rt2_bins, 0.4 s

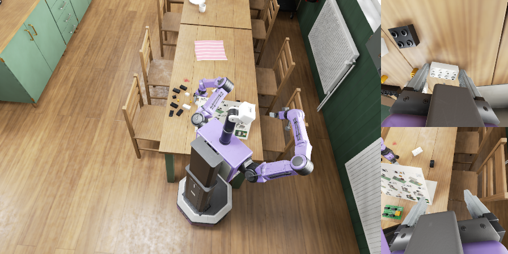R 506 -70 1091, 31 57 -76, 88 -48 0, 94. L 332 514 770, -19 -6 -98, 29 -96 0, 75. Base. Camera -642 -405 2431, 38 39 -84, 76 -65 4

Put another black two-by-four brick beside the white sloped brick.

0 128 128 128 128 128 128 0 152 109 163 129 123 105 29 128 128 128
